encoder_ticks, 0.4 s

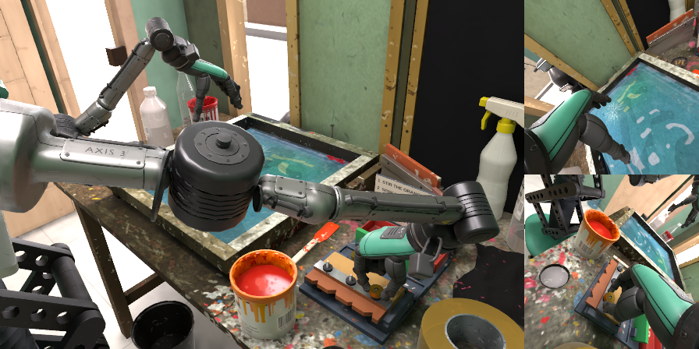R joints 74 32 -66 10 104 -98 -130, 526 -401 77, 0 2 -100, -24 97 2, 7, tips 15 31 124, 15 62 125, 7 45 62, -10 43 56, -22 42 51. L joints 38 7 -18 107 5 -99 20, 556 125 234, 0 0 -100, -100 0 0, 96, tips 15 12 123, 21 -106 124, 4 -106 125, -13 -107 122, -28 -104 102. Torso joints 258. Base. Camera 118 -705 597, 48 72 -51, 81 -58 -7
2891,2411,1302,2166,3236,936,571,7,15,31,124,15,62,125,7,45,62,-10,43,56,-22,42,51,2478,2130,1840,3262,2106,919,2273,96,15,12,123,21,-106,124,4,-106,125,-13,-107,122,-28,-104,102,258,0,0,2048

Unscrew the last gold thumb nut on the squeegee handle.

2890,2413,1301,2172,3234,933,566,5,14,31,123,15,62,125,7,45,62,-10,43,56,-22,42,51,2478,2129,1840,3263,2106,918,2273,96,15,12,123,21,-106,124,4,-106,125,-13,-107,122,-28,-104,102,259,0,0,2048
